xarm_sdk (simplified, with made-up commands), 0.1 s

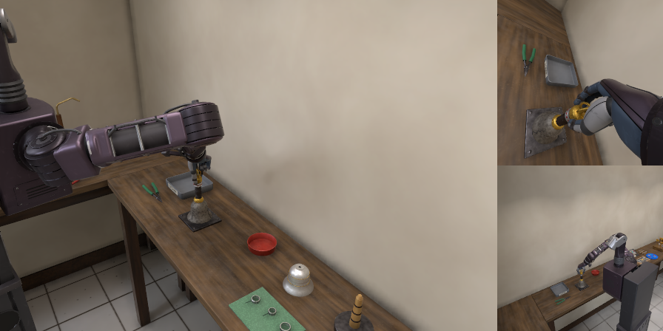R 493 -67 161, -1 0 -100, 76 65 -1, 26, tips 13 21 104, 21 59 105, 5 60 105, -8 34 48, -18 34 43. Base. Camera -146 -967 768, 62 64 -46, 72 -69 1
arm.set_servo_cartesian([493.4, -67.3, 160.7, -179.6, 0.0, 130.6])
arm.set_gripper_position(272)
arm.move_thumb(12.5, 20.9, 104.4)
arm.move_index(20.6, 59.0, 105.3)
arm.move_middle(5.2, 59.6, 105.4)
arm.move_ring(-8.2, 34.4, 47.8)
arm.move_little(-18.1, 34.1, 43.3)
base.move(0.0, 0.0, 0.0)

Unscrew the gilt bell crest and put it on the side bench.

arm.set_servo_cartesian([495.1, -68.8, 161.3, -179.9, -0.1, 105.5])
arm.set_gripper_position(367)
arm.move_thumb(12.6, 15.9, 104.4)
arm.move_index(20.6, 62.4, 105.3)
arm.move_middle(5.2, 64.7, 105.4)
arm.move_ring(-8.2, 34.4, 48.9)
arm.move_little(-18.1, 33.6, 45.3)
base.move(0.0, -0.1, 0.0)
